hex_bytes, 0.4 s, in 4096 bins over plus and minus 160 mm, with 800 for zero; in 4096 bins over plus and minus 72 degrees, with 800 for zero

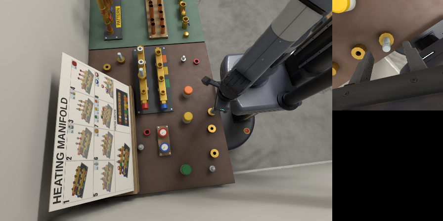R 230 701 259, 0 100 2, 24 -1 97, 54. Base. Camera 801, 3 95 31, 100 -3 0

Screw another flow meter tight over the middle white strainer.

7D97F98538068057F582B800800800
